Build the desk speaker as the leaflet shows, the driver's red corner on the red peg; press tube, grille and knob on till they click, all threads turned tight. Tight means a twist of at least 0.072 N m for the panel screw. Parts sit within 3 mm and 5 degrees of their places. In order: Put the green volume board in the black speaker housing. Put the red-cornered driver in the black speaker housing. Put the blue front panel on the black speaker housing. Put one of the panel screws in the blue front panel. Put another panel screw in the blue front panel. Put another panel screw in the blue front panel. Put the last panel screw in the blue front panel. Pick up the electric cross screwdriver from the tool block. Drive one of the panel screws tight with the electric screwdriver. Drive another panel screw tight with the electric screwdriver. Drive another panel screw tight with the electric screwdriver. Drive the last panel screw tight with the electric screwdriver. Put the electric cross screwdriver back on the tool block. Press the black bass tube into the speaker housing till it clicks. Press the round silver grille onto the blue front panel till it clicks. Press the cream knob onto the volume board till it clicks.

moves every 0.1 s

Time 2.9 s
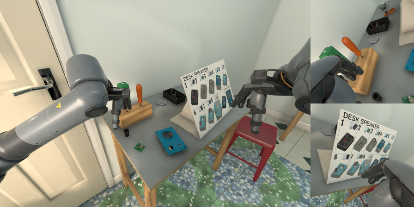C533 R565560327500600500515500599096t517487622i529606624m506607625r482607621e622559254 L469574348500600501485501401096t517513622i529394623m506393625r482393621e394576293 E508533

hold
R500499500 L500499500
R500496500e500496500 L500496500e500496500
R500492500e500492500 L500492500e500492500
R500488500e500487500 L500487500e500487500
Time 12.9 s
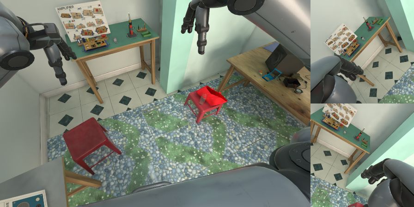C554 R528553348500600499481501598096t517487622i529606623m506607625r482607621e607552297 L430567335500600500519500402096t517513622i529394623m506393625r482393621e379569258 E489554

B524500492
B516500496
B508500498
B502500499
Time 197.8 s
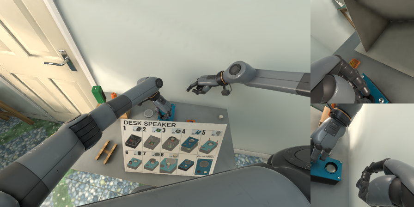C554 R558634362500600500423500563000t535578594i529610621m506540564r487537560e618547282 L511665349501600500410500543004t517465623i524445623m506444623r487460566e446590292 E489554

L498509500t500499501m500497502
L498510500t500496499i500497501m500499501
Lt501491497i500501500m500502499r500500498
Lt501489496i500502500m500503499r500500497
Lt501490497i500501500r500500497
Lm500501500r500500497
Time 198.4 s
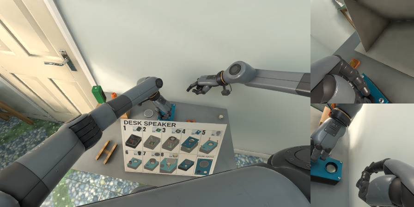C554 R558634362500600500423500563000t535578594i529610621m506540564r487537560e618547282 L511665349501600500410501543002t517464623i524445623m506447623r487460564e446590292 E489554

Lt501491497r500500497
Lt501492497i500500501m500499500r500500497
Lt501493498r500500497
Rt500493508m500499504
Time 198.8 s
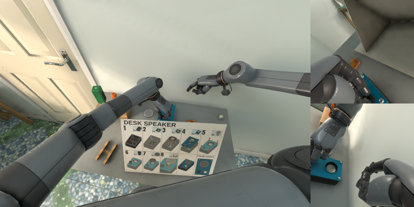C554 R558634362500600500423500563000t535578594i529610621m506540564r487537560e618547282 L511665349501600500410501543002t517465623i524446623m506446623r487460560e446590292 E489554

Rt497471524i500499501m500499522r500501501 Li500499500r500499498
Rt491443530i500497502m500527552r500501503 Lm500499501
Rt485423519i500496503m500560553r500502506
Rt485440504m500558532r500502506 Lr500499499
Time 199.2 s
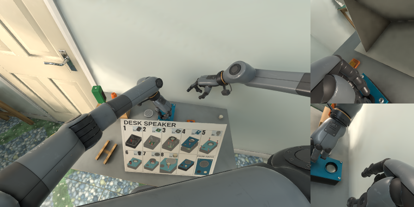C554 R558634362500600500423500563047t527523626i529608623m506565618r487538563e618547282 L511665349501600500410501543003t517464623i524445623m506445623r487459558e446590292 E489554

Rt490464496i500498501m500537507
Rm500518499
hold
hold
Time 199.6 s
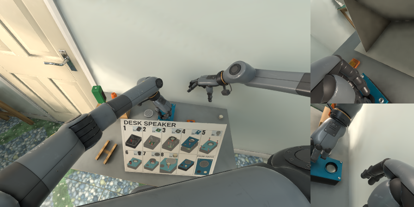C554 R558634362500600500423500563096t518488622i529606624m506606625r487540567e618547282 L511665349500600500410500543003t517464623i524445623m506445623r487458557e446590292 E489554

Rt499502501i500497501m500496500 L498506500t501491497i500501500m500501499
Rt499507501i499492501m500490500 L498502500t501490497
Rt500511501i499489501m500487500 L498496500r500499499
Rt500513501i499488500m500488500 L498488500t501490497i500503499m500501500
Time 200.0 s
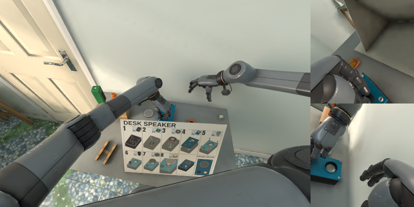C554 R558634361500600500423500563087t517493623i528597625m506597624r487540567e617546281 L510664348500600500410500543000t517459622i524445623m506446622r486458557e444591291 E489554

Ri500496500m500495500 L496477499t500505502i500497502m500496503r500502510
R497500499i500496500m500496500 L490469500500499500500i500497501m500496502
R491503499t500495499i500499500 L486472501500497500500i500498501
R491503500t500507501i499491500m500492500r500500498 L490486501
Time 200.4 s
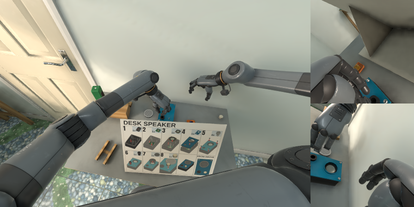C554 R557634361500600500423500564072t517502624i528590625m506590624r487540567e617547282 L506653349500600500409500541004t517463624i524442624m506443624r487460566e436590291 E489554

Rt500502500i500499500m500499500r500501500
Rt500512500i500496500m500495500r500500499
Rt500498499i500504500m500504500 L501500500
Rt500497499i500502500m500503500r500500501
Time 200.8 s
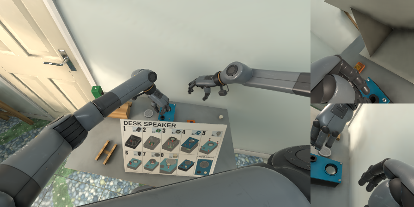C554 R556635361500600500423500563061t517509624i527587625m506586624r487540566e617547282 L506652348500600500408500540005t517464624i524442625m506442624r487460567e434590290 E489554

Rr500500501
L499500500
R489504500 L493492500
R475509500 L484480500
